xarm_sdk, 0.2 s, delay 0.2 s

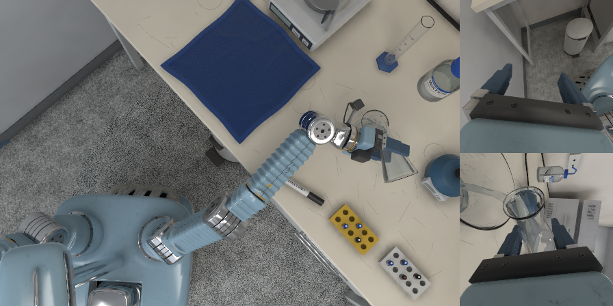R 320 -792 1016, -19 -94 -29, 11 -31 94, 60. L 352 255 955, 60 -43 -67, -78 -48 -40, 94. Camera 132 -379 2045, 16 0 -99, 5 -100 1
right.set_servo_cartesian([320.2, -792.2, 1015.6, 107.1, 9.5, -8.5])
right.set_gripper_position(541)
left.set_servo_cartesian([352.0, 254.7, 955.0, -149.3, -38.9, -79.0])
left.set_gripper_position(850)

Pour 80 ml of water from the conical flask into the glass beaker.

right.set_servo_cartesian([320.7, -791.9, 1017.7, 106.3, 10.1, -8.6])
right.set_gripper_position(453)
left.set_servo_cartesian([352.0, 254.7, 955.0, -149.3, -38.9, -79.1])
